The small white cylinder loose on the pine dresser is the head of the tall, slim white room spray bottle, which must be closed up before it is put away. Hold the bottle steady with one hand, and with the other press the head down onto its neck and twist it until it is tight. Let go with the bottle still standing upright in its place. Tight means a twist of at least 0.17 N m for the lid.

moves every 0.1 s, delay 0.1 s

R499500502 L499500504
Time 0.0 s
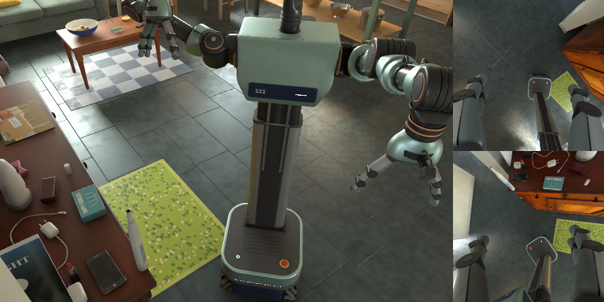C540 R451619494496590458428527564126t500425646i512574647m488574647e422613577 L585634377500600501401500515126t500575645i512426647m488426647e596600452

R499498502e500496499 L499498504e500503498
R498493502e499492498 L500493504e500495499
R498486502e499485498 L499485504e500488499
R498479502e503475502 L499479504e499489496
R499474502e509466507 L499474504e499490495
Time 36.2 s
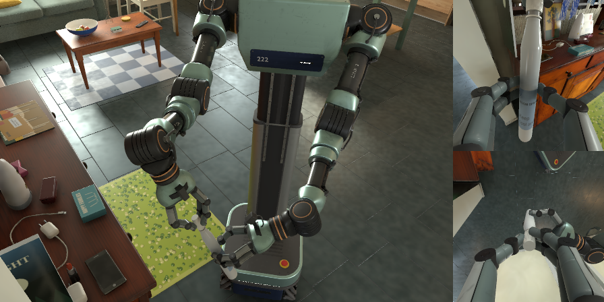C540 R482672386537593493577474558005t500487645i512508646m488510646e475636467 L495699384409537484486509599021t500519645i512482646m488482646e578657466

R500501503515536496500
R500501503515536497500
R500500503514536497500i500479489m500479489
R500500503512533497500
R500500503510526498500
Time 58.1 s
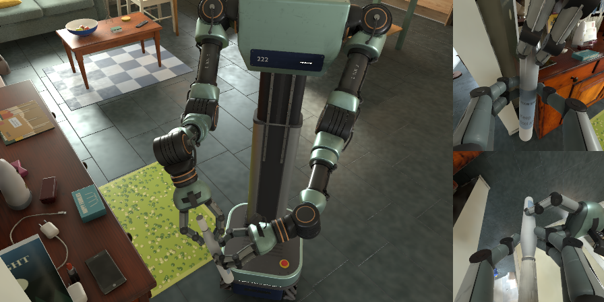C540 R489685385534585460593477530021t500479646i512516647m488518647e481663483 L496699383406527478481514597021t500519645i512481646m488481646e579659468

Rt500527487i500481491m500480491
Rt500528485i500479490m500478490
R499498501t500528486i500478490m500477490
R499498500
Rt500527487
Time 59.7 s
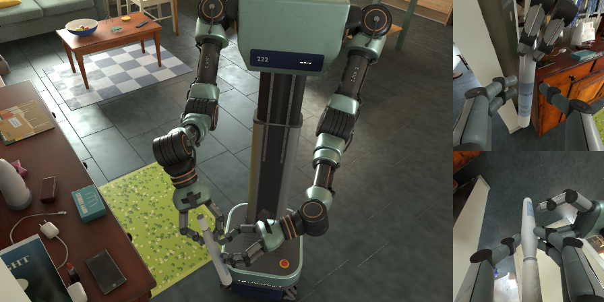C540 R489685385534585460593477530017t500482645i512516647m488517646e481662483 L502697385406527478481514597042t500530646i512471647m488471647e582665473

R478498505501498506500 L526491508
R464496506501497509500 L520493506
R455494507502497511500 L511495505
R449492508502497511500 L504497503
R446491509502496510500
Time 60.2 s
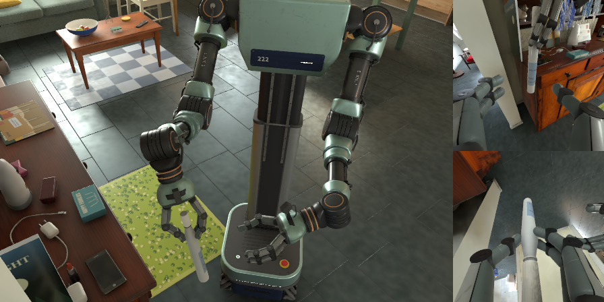C540 R472683386522590463594491534017t500482645i512516647m488517646e471659482 L515694388406527478481514597079t500548646i512452647m488452647e588672479

R448493509502496509500
R450496509502496508500
R455501509502497506500
R463505508502497505500
R473506507501498504500
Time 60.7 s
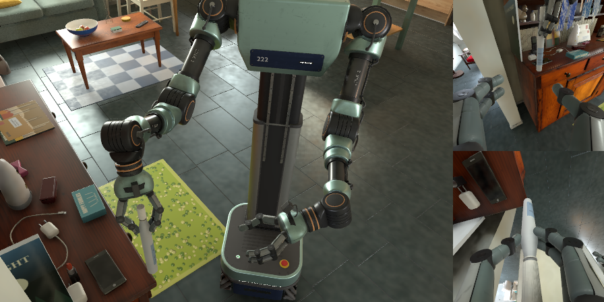C540 R448682390512594467592502540017t500482645i512516647m488517646e461654482 L515694388406527478481514597079t500548646i512452647m488452647e588672479

R484505505500499502500
R493504504
hold
hold
hold
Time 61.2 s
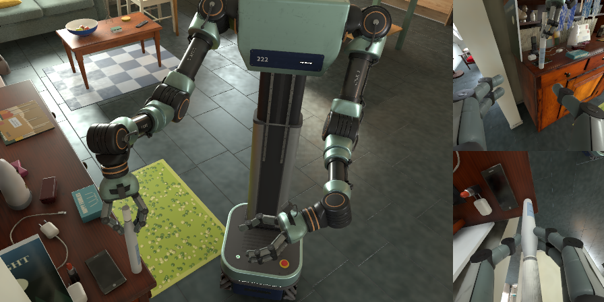C540 R439685391510594469591505542017t500482645i512516647m488517646e457652483 L515694388406527478481514597079t500548646i512452647m488452647e588672479

hold
hold
L499499501
hold
L499499501
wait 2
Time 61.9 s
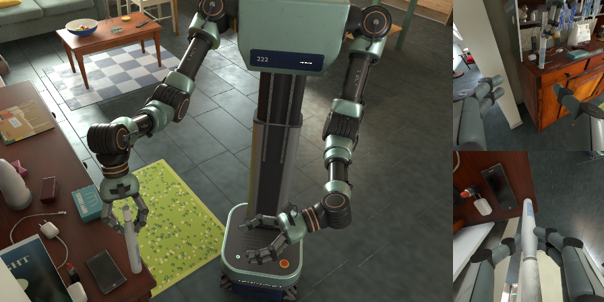C540 R439685391509594469591505542017t500482645i512516647m488517646e457652483 L515694388406527478481514597079t500548646i512452647m488452647e588672479

hold
R499500502501500499500
R499502502502500499500
R499504501503500498500
R499504501503500498500
R499503502502500498500
R499504503
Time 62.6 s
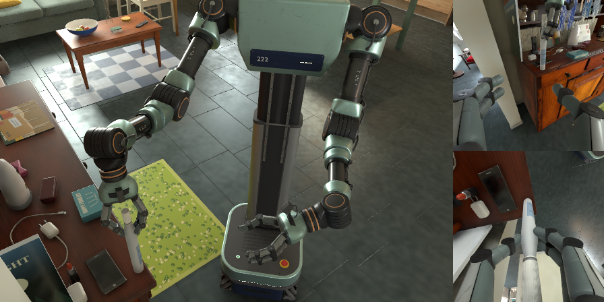C540 R439686391512595472591501542017t500482645i512516647m488517646e458650481 L515694388406527478481514597079t500548646i512452647m488452647e588672479

R499504502
R500504502500500500500
R500499503
hold
hold
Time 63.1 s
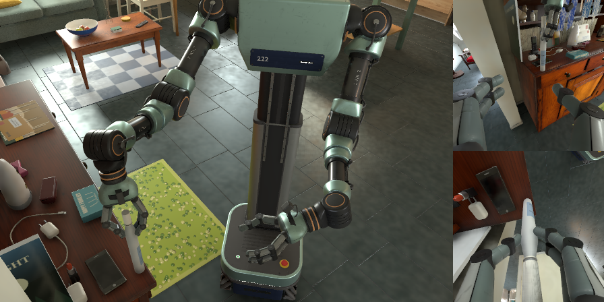C540 R439687391513596473591500542017t500482645i512516647m488517646e457650481 L515694388406527478481514597079t500548646i512452647m488452647e588672479

hold
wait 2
Rt500516494i500486495m500486495
Rt500503499i500497499m500497499
Rt500499500i500501500m500501500
Rt500498500i500503500m500502500
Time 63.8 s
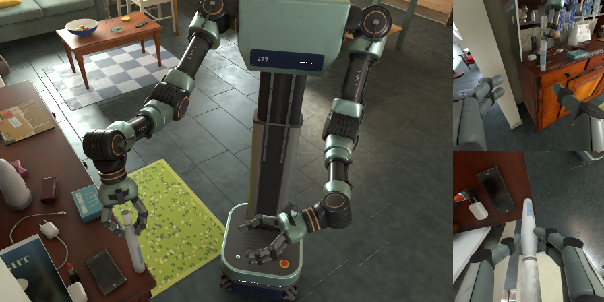C540 R439687391513596473591500542021t500480645i512517647m488519647e457650481 L515694388406527478481514597079t500548646i512452647m488452647e588672479

Rt500497500i500503500m500503500
Rt500494500i500508500m500506500
R500499502t500485500i500516500m500515500
Rt500487500m500514500
hold
R499499502
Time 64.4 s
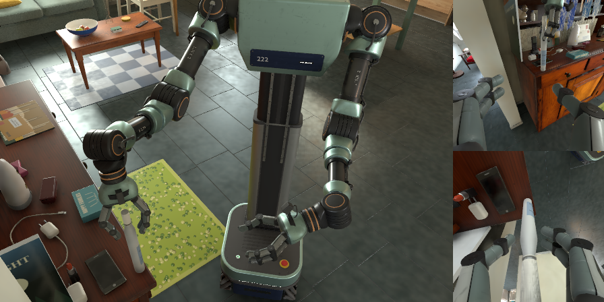C540 R439687391513596473591500542050t500466645i512532647m488533647e458650481 L515694388406527478481514597079t500548646i512452647m488452647e588672479

hold
hold
R499499502
R499497502
R499491502499500500500
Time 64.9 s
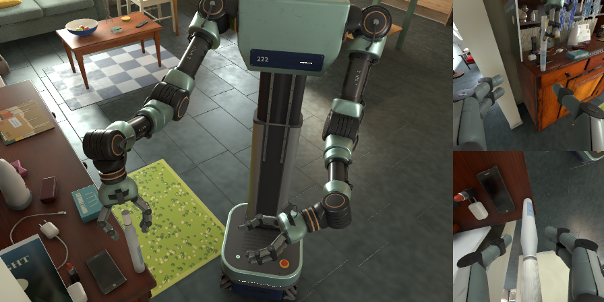C540 R439687391513596474591500542054t500464645i512535647m488535647e457649480 L515694388406527478481514597079t500548646i512452647m488452647e588672479

R499482502498500500500
R499475502497500500500
R499468502496500501500
R500463503496500501500
R500463505496500500500
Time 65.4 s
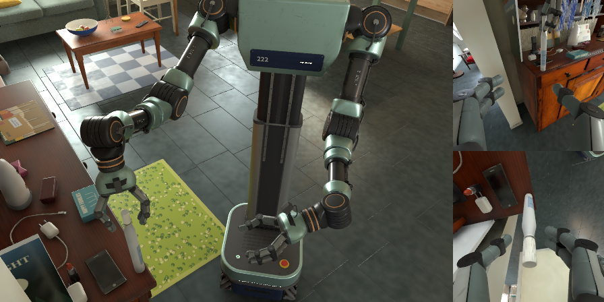C540 R439675391512594469591503542054t500464645i512535647m488535647e456648480 L515694388406527478481514597079t500548646i512452647m488452647e588672479

R501463508495500500500
R502467512494500501500
R503469517494500501500
R505471520495500500500
R505476518495500500500
